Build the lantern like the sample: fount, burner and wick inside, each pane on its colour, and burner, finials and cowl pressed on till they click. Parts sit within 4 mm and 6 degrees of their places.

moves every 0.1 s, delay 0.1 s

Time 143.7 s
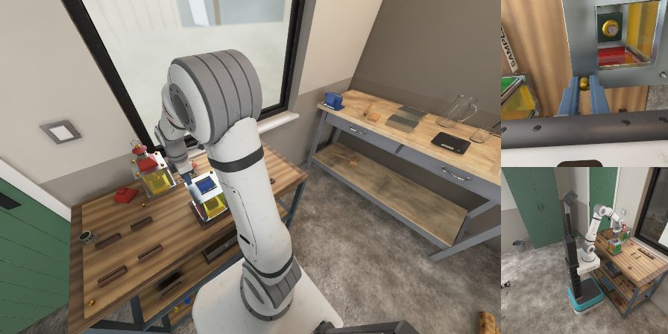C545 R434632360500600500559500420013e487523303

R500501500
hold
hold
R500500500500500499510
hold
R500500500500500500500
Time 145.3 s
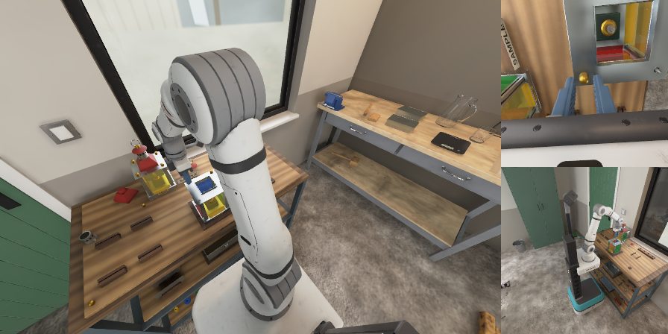C545 R434629359500600500559500420023e488522302

R500499501500500500477
hold
R500500500
hold
hold
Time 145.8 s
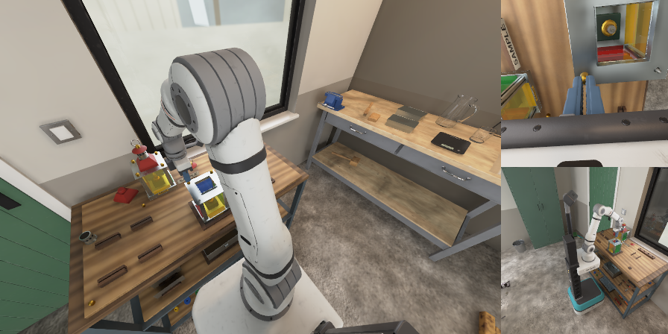C545 R434629360500600500559500420000e488522302

hold
hold
R500503500
R500506500
R500509500
R500509500
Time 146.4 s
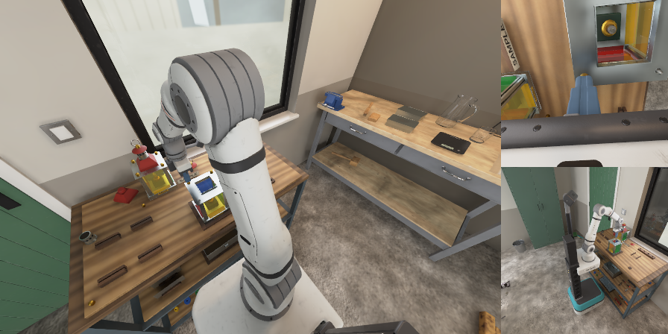C545 R434630360500600500559500420000e488523302

R501513499500500500500
R500515500
R500516500
hold
R501516499
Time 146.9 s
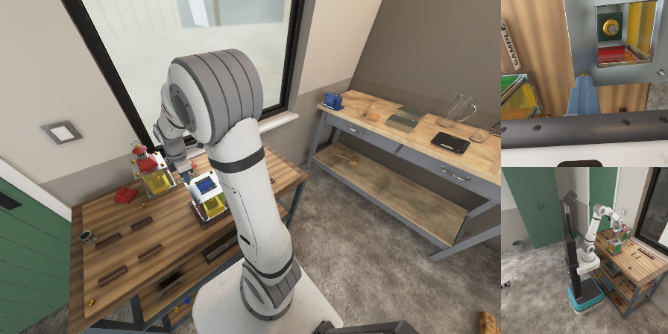C545 R434630360499600501559501420000e487523303

hold
hold
R498502498499500499532
R495490495499499499500
R486489488501497499500
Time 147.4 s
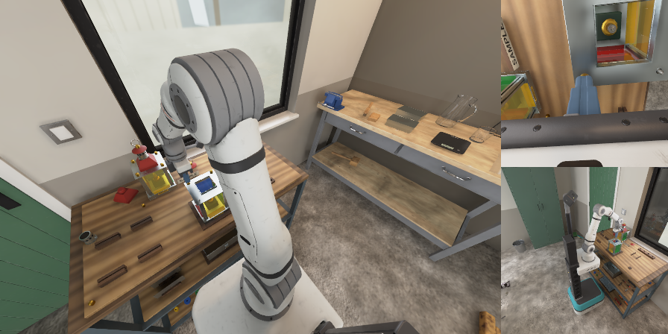C545 R434630359500600500560500420001e488522302

R478496478502495498500
R469510471502493497500
R463519468503491497500
R461522468504490497500
R458524471503489496500
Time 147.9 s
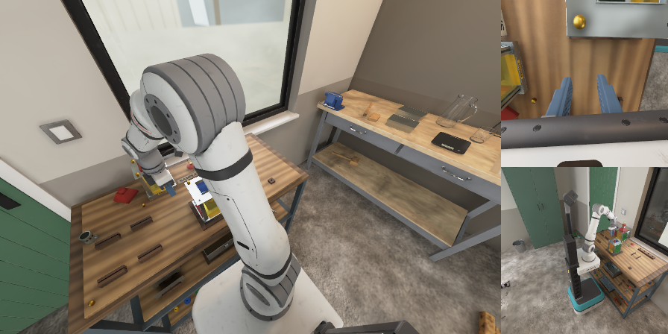C545 R419633345505600505569500428032e482523299

R454527481503489496500
R451529493504490497500
R452528506504490498500
R453526517504489498500
R455525527504489498500
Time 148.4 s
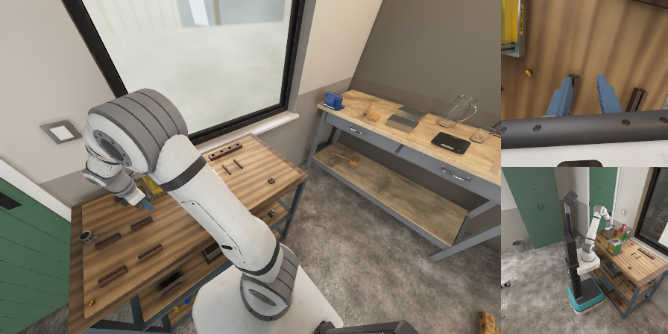C545 R394647341510599513582500443032e459534301

R458524532504490498500
R463524532504491498500
R468523528504491499500
R478521520503494499500
R487517513502497500500
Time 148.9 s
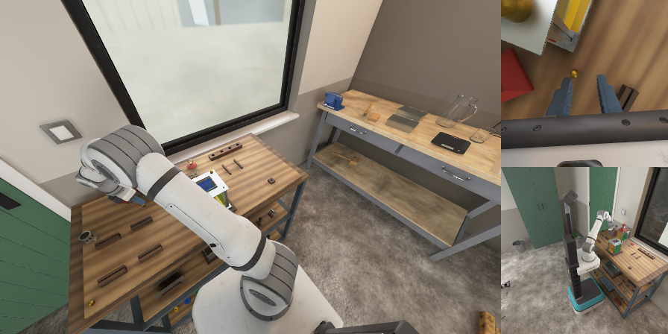C545 R373660355511597522591499458032e440553309

R493512508502498501500
R498508504
R500504501500500500500
hold
hold
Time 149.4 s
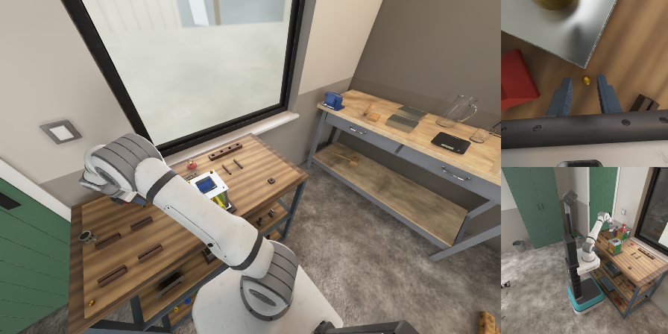C545 R371666358510597524592500460032e436560312

hold
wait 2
R501504499
R502508499
R501511499
R501511500
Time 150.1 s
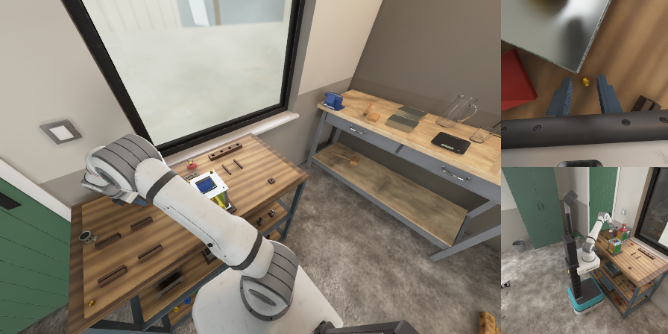C545 R371668358510597524592500460032e436560312

R501509500
R500506500500500500468
R500504500
hold
R500501500
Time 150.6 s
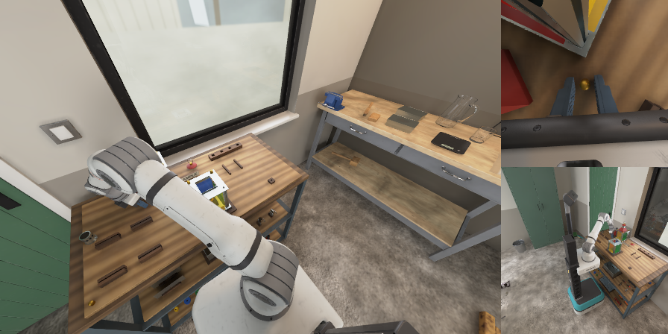C545 R371672358511597524592500460021e435562312

hold
hold
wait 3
R501492499
R502483498
R507471495
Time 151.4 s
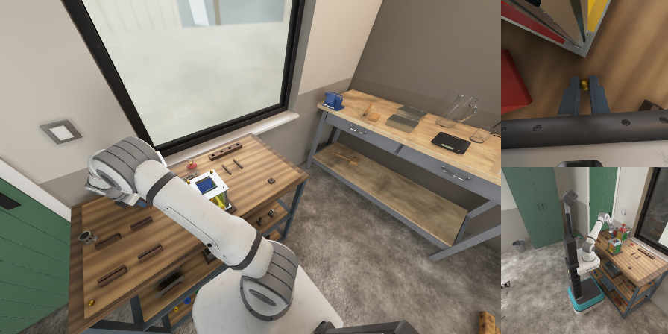C545 R371671358511597524592500460013e435562312

R515464491
R526461485
R536463479
R542468475
R546473474
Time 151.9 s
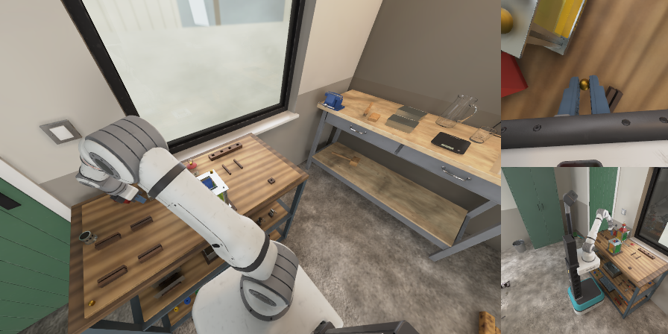C545 R382653351510597524592501460013e447545306

R548476476
R551477478
R552477483
R553477487
R554477493
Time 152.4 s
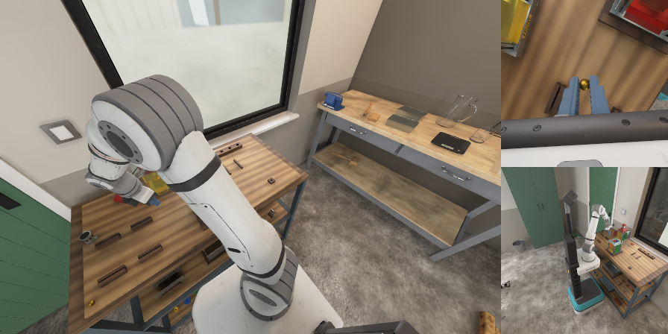C545 R408640340510597524592501460013e470527296

R555477497
R555478500
R554479503
R548485504
R540492503
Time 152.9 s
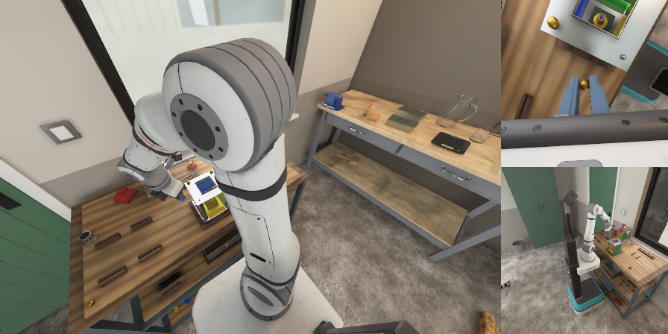C545 R437628338510597524592501460013e497518286

R527500502
R515506501
R506508501
R502506501
R501503500
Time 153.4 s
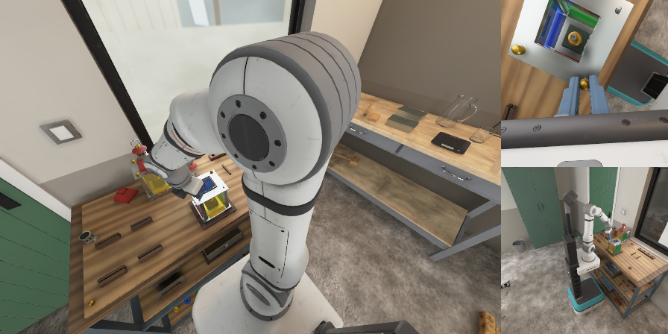C545 R450628339510597523592500460013e505517281

R500501500
hold
hold
R500502500
R500504500
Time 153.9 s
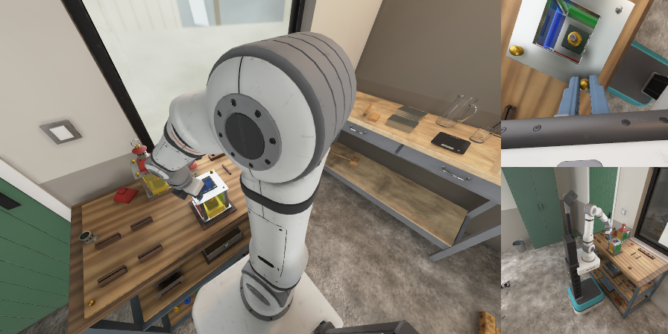C545 R450629339510597523592500460013e504517282

R500504500
R500504500
R500505500
R500505500
R500504500
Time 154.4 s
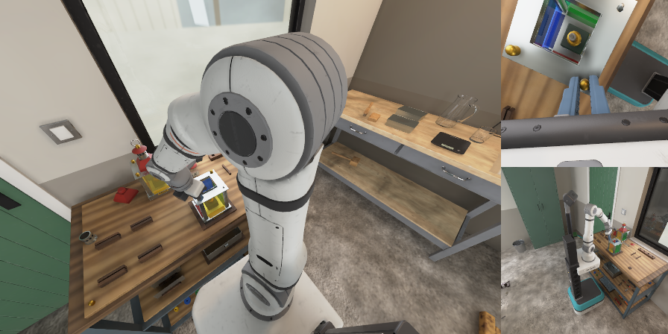C545 R450631339510597524592500460013e503517283

hold
R500501500
hold
hold
R500500500500500500511
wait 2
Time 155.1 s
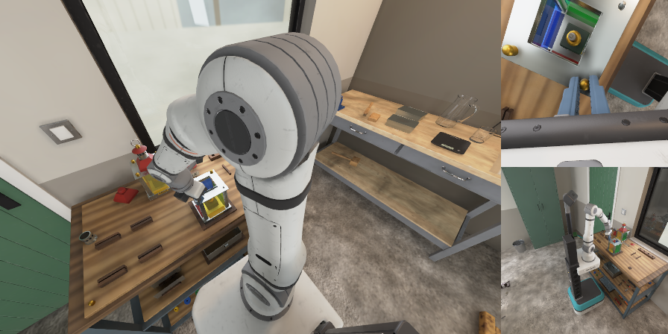C545 R450632339510597524592500460013e502517283

hold
hold
hold
R500499500
R500495500
R500491500
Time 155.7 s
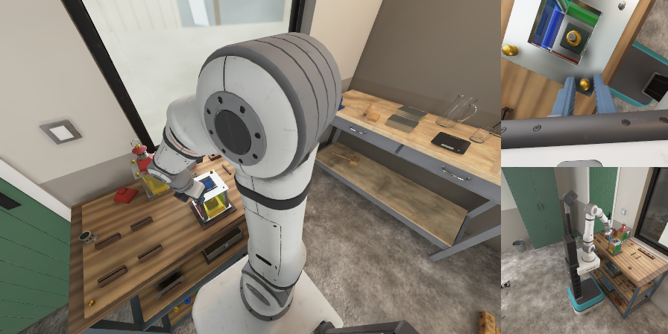C545 R450632339511597523592500460024e502517283

R500490500
R500490500499500500500
R500494500494500503500
R501499499488500505500
R501501500484500507500
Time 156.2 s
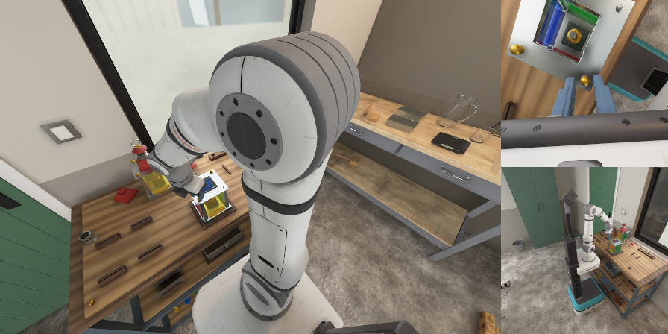C545 R450628339508598518592500460024e505517282

R499501500485500507500
R499500500491500504500
hold
hold
R500500500500500500477
hold
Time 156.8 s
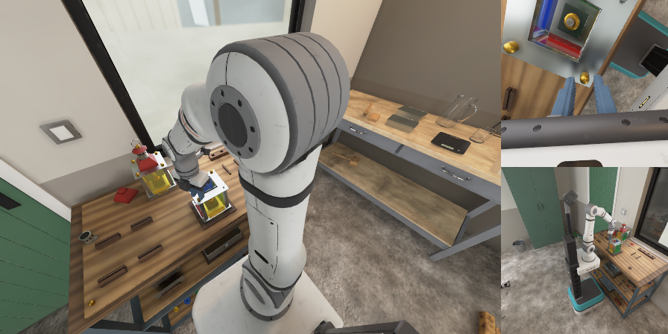C545 R450628339500600500592500460024e504517285

hold
hold
hold
hold
R500501499
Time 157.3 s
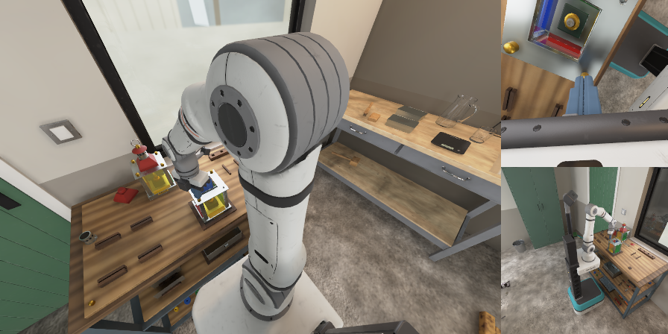C545 R450628339500600500592500460000e504517285

R500504499
R500507500
R500509501
R500509500
R501513499
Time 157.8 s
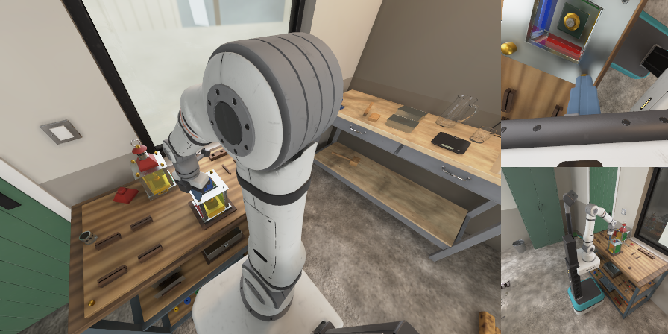C545 R450630339500600500592500460000e503517286

R500515500
R501516500
hold
hold
hold
R498501498499500499532
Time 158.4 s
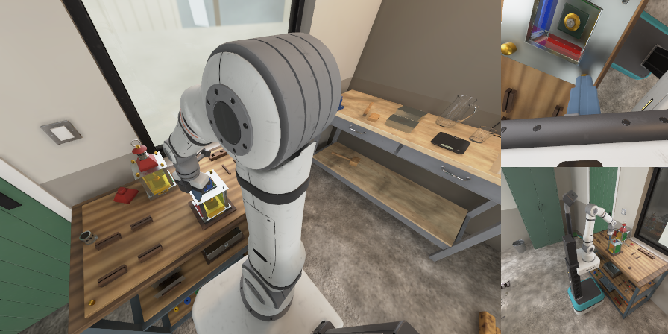C545 R450630340499600501592501460000e502517286

R494489494
R484486486
R475492476
R465503469
R459511465
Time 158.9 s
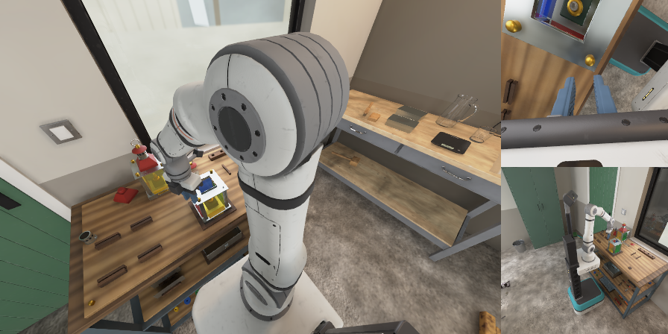C545 R444627333500600500592500460028e503517284

R457514462
R457515461
R456516461
R456516461
R456515461
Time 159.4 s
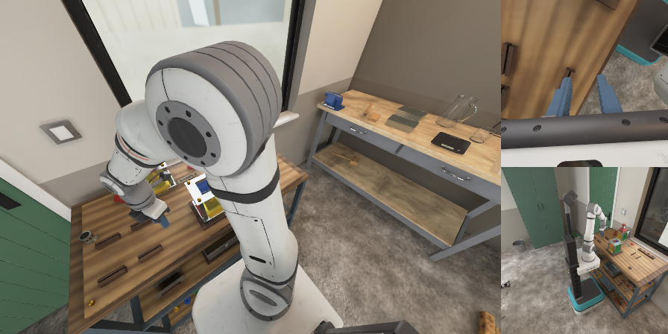C545 R422634313501600500592499460032e490519286

R457515461
R457515461
R456516461
R456517461
R457518462
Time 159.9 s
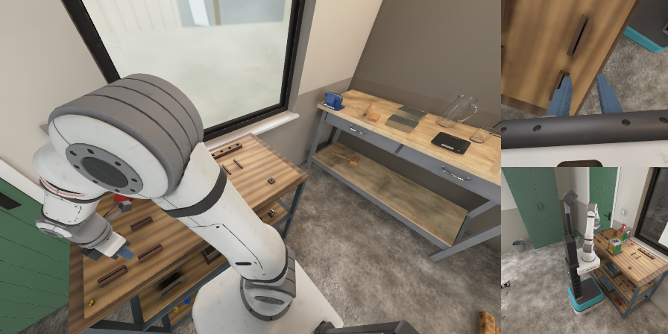C545 R398642292501600501592499460032e469526282

R458521463
R460525465
R465529469
R472531475
R481528484
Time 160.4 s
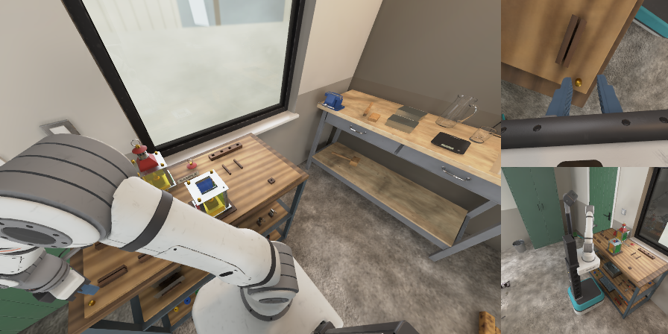C545 R377655272501600501592499460032e449538275

R489523492
R496516497
R499509499
R500504500500500501500
hold
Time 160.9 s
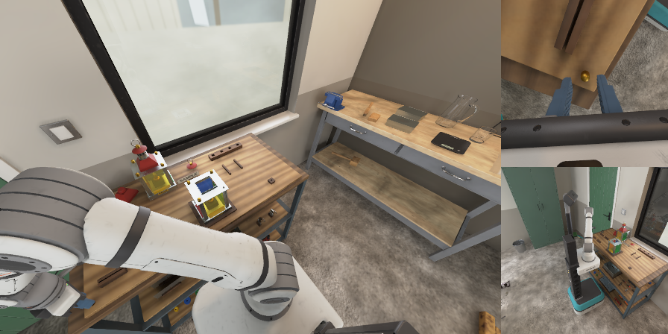C545 R372666267501600500592499460032e441545272

hold
R500504499
R500509498
R500512498
R500511499
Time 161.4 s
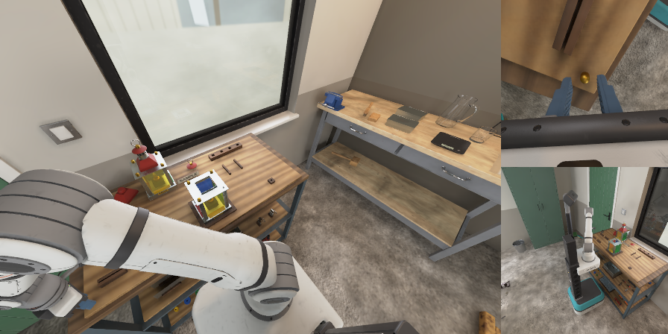C545 R372668267500600500592500460032e440546272

R500509500
R500507500500500500468
R500504500
hold
hold
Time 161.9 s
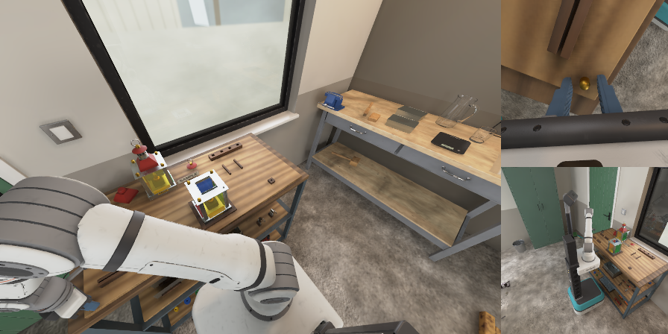C545 R372672267500600500592500460031e438549272

hold
hold
hold
hold
R501492501
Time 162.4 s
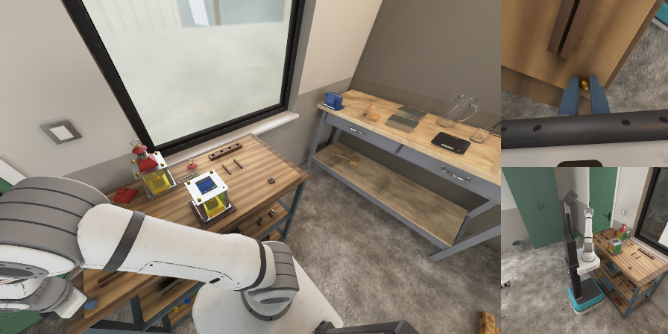C545 R372672267500600500592500460013e437549272

R503483503
R509473507
R516468513
R525465522
R533467529
